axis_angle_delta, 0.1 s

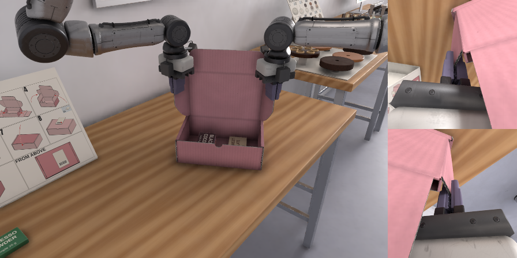R 81 -153 1000, 6 -3 -100, 1 -100 3, 2. L 214 95 999, 6 -3 -100, -84 -54 -4, 2. Base. Camera -633 305 1351, 83 -25 -49, -30 -95 -1

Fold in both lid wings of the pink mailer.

right position: -0.2 1.1 -0.2; rotation: 0.00 -0.21 -0.98 9.8; gripper: 0.0
left position: -1.0 -0.4 -0.2; rotation: -0.15 -0.10 0.98 9.8; gripper: 0.0
base: 0.0 0.0 0.0
